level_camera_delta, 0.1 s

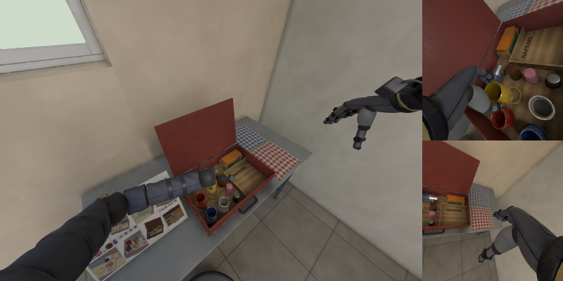R 394 264 334, 0 100 0, -5 0 100, 96, tips 15 -12 123, 21 106 124, 4 106 125, -13 107 122, -28 104 102. L 1 664 411, -1 100 0, -5 0 -100, 47, tips 16 -14 125, 24 -77 125, 6 -76 125, -10 -43 56, -22 -42 51. Base. Head -3 42. Camera 827, 0 67 75, 100 0 0

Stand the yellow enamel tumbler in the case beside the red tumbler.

R500500499t500500500 L507532510501500500485t501481497i499509499m500510498r500501500l500500500 B500500500
